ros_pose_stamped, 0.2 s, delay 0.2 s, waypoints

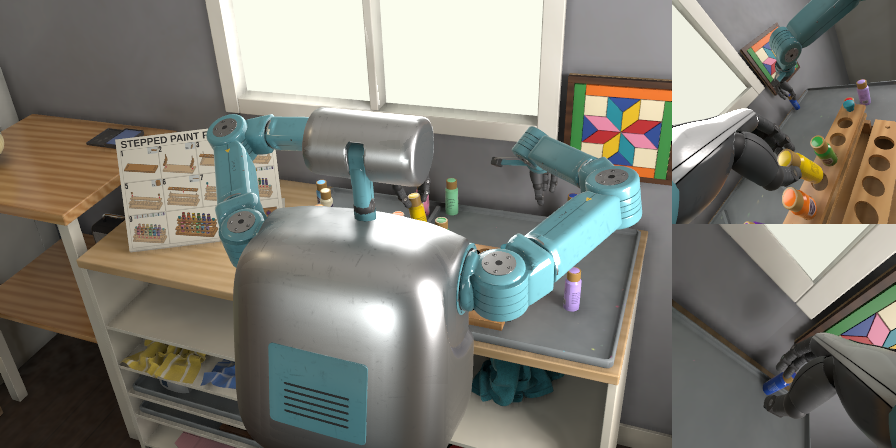R 707 -200 148, 11 -5 -99, 99 -12 11, 39, tips 15 20 124, 24 74 125, 6 74 126. L 458 34 239, 0 -17 -99, -86 50 -9, 21, tips 15 -27 124, 24 -63 126, 6 -64 125. Base. Camera -887 -479 1082, 75 40 -53, 41 -91 -10
right_pose: {position: {x: 0.7070, y: -0.2004, z: 0.1482}, orientation: {x: 0.748, y: 0.661, z: 0.023, w: 0.055}}
right_gripper: {position: 0.0393}
right_thumb: {thumb_x: 0.0152, thumb_y: 0.0196, thumb_z: 0.1244}
right_index: {index_x: 0.0243, index_y: 0.0739, index_z: 0.1251}
right_middle: {middle_x: 0.0062, middle_y: 0.0739, middle_z: 0.1255}
left_pose: {position: {x: 0.4578, y: 0.0339, z: 0.2393}, orientation: {x: 0.497, y: -0.864, z: 0.074, w: 0.042}}
left_gripper: {position: 0.0208}
left_thumb: {thumb_x: 0.0154, thumb_y: -0.0273, thumb_z: 0.1244}
left_index: {index_x: 0.0242, index_y: -0.0626, index_z: 0.1256}
left_middle: {middle_x: 0.0059, middle_y: -0.0635, middle_z: 0.1252}
base: {forward: 0.0000, left: 0.0000, turn_left: 0.000}

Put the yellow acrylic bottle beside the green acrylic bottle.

right_pose: {position: {x: 0.7558, y: -0.2371, z: 0.1430}, orientation: {x: 0.840, y: 0.538, z: 0.031, w: 0.071}}
right_gripper: {position: 0.0394}
right_thumb: {thumb_x: 0.0154, thumb_y: 0.0197, thumb_z: 0.1244}
right_index: {index_x: 0.0242, index_y: 0.0742, index_z: 0.1260}
right_middle: {middle_x: 0.0062, middle_y: 0.0740, middle_z: 0.1255}
left_pose: {position: {x: 0.4567, y: 0.0338, z: 0.2294}, orientation: {x: 0.496, y: -0.864, z: 0.074, w: 0.044}}
left_gripper: {position: 0.0060}
left_thumb: {thumb_x: 0.0162, thumb_y: -0.0376, thumb_z: 0.1221}
left_index: {index_x: 0.0232, index_y: -0.0575, index_z: 0.1243}
left_middle: {middle_x: 0.0058, middle_y: -0.0588, middle_z: 0.1234}
